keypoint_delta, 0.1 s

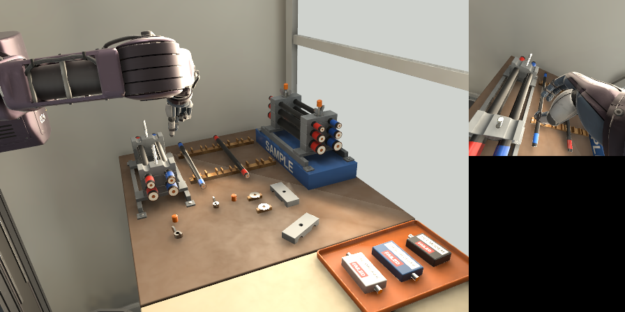R -188 346 881, -19 98 -2, -7 1 100, 29, tips 13 18 104, 20 60 105, 5 60 105, -8 34 55, -18 33 50. Base. Camera 529, -3 44 90, 100 7 0

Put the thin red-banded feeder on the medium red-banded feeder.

R526516530497501513514501502t500506499i500497499m500497499r500500500l500500500 B500500500
